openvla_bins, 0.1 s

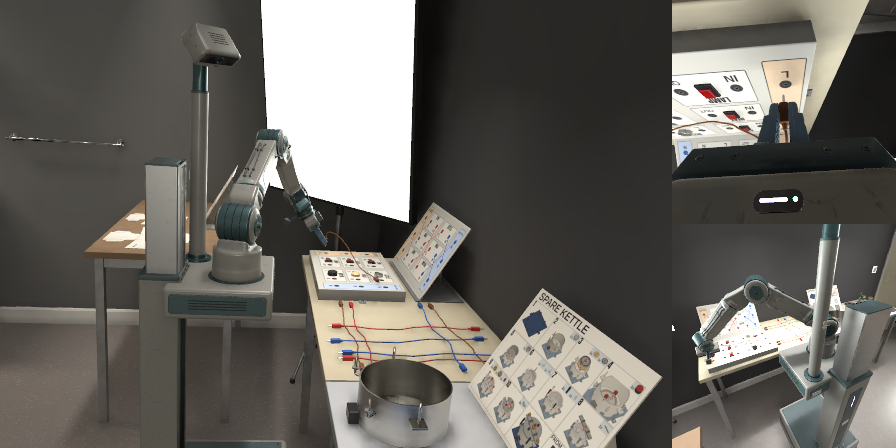R -51 66 2265, 51 82 28, -14 -25 96, 11. Base. Camera 683, 7 -97 -23

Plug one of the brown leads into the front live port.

128 129 128 128 128 128 0 128 128 128
